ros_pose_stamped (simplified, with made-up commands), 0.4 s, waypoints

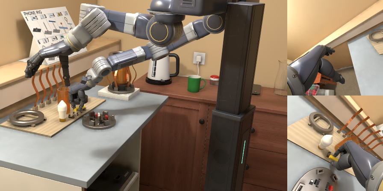R 550 164 58, 2 0 -100, 97 23 2, 3, tips 15 33 124, 16 57 126, 6 45 65, -10 42 58, -22 41 53. L 312 518 321, 17 9 -98, -86 -47 -20, 96, tips 15 12 123, 21 -106 124, 4 -106 125, -13 -107 122, -28 -104 102. Base. Camera -532 1236 637, 53 -79 -32, -82 -57 4
right_pose: {position: {x: 0.5497, y: 0.1639, z: 0.0578}, orientation: {x: 0.622, y: 0.783, z: 0.006, w: 0.005}}
right_gripper: {position: 0.0027}
right_thumb: {thumb_x: 0.0150, thumb_y: 0.0334, thumb_z: 0.1242}
right_index: {index_x: 0.0158, index_y: 0.0574, index_z: 0.1257}
right_middle: {middle_x: 0.0063, middle_y: 0.0447, middle_z: 0.0650}
right_ring: {ring_x: -0.0104, ring_y: 0.0423, ring_z: 0.0581}
right_little: {little_x: -0.0216, little_y: 0.0412, little_z: 0.0527}
left_pose: {position: {x: 0.3118, y: 0.5177, z: 0.3213}, orientation: {x: -0.856, y: 0.508, z: -0.051, w: 0.085}}
left_gripper: {position: 0.0960}
left_thumb: {thumb_x: 0.0151, thumb_y: 0.0120, thumb_z: 0.1231}
left_index: {index_x: 0.0211, index_y: -0.1057, index_z: 0.1242}
left_middle: {middle_x: 0.0040, middle_y: -0.1062, middle_z: 0.1253}
left_ring: {ring_x: -0.0126, ring_y: -0.1069, ring_z: 0.1215}
left_little: {little_x: -0.0282, little_y: -0.1044, little_z: 0.1022}
base: {forward: 0.0000, left: 0.0000, turn_left: 0.000}

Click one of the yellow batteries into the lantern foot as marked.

right_pose: {position: {x: 0.4789, y: 0.1437, z: 0.0646}, orientation: {x: 0.617, y: 0.767, z: -0.134, w: -0.112}}
right_gripper: {position: 0.0004}
right_thumb: {thumb_x: 0.0170, thumb_y: 0.0465, thumb_z: 0.1211}
right_index: {index_x: 0.0178, index_y: 0.0454, index_z: 0.1217}
right_middle: {middle_x: 0.0063, middle_y: 0.0448, middle_z: 0.0629}
right_ring: {ring_x: -0.0104, ring_y: 0.0433, ring_z: 0.0560}
right_little: {little_x: -0.0215, little_y: 0.0411, little_z: 0.0517}
left_pose: {position: {x: 0.3117, y: 0.5174, z: 0.3215}, orientation: {x: -0.856, y: 0.507, z: -0.052, w: 0.085}}
